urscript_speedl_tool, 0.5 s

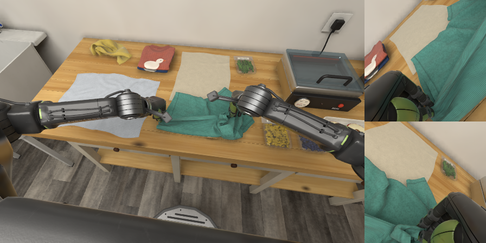R 187 519 379, 1 100 0, 22 -1 97, 0, tips 15 43 124, 22 54 127, 5 43 123, -12 47 122, -27 49 109. L -88 558 380, 1 100 -1, -38 0 -93, 0, tips 17 -45 125, 21 -57 127, 4 -45 125, -12 -47 122, -28 -49 110. Base. Head 8 56. Camera 1427, 0 83 55, 100 0 0

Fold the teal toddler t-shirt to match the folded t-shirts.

speedl(in_tool([-0.023, -0.022, -0.008, 0.00, 0.00, 0.00]), a=5) # right
rq_move(254) # right
set_thumb([0.000, 0.000, 0.000]) # right
set_index([0.000, 0.000, 0.000]) # right
set_middle([0.000, 0.000, 0.000]) # right
set_ring([0.000, 0.000, 0.000]) # right
set_little([0.000, 0.000, 0.000]) # right
speedl(in_tool([0.000, 0.000, 0.000, 0.00, 0.00, 0.00]), a=5) # left
rq_move(255) # left
set_thumb([0.000, 0.000, 0.000]) # left
set_index([0.000, 0.000, 0.000]) # left
set_middle([0.000, 0.000, 0.000]) # left
set_ring([0.000, 0.000, 0.000]) # left
set_little([0.000, 0.000, 0.000]) # left
set_base([0.000, 0.000, 0.000])
set_head([0.00, 0.00])
